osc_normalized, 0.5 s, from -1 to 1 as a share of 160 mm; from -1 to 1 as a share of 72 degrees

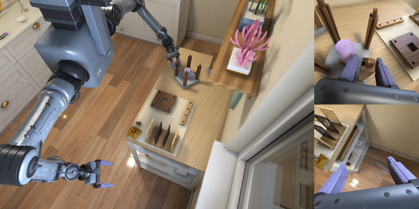R 212 -456 1063, 58 24 -77, 37 -93 -1, 94. L 410 455 943, 54 -55 -64, -72 -69 0, 42. Base. Camera 507 -608 2045, -13 52 -84, 97 23 -2

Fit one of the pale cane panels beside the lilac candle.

[0.000, 0.000, 0.000, 0.000, 0.000, 0.000, -1.00, -0.205, 0.194, 0.226, 0.000, 0.000, 0.000, 0.49, 0.000, 0.000, 0.000]
